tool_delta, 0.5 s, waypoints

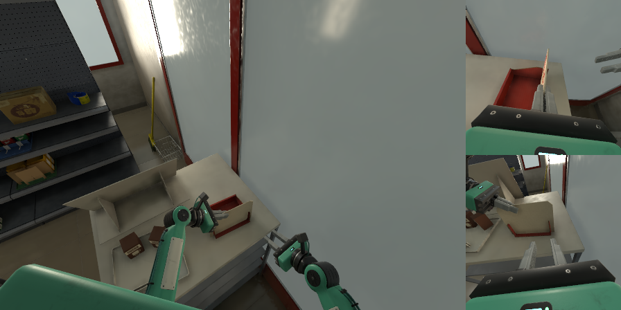R 143 725 310, -52 45 73, 81 -1 58, 30. L -34 727 401, 73 57 38, 46 1 -89, 2. Base. Head 12 44. Camera 865, 0 70 72, 100 0 0

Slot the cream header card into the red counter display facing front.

R500500500500500500500 L498500501500499499526 B500500500
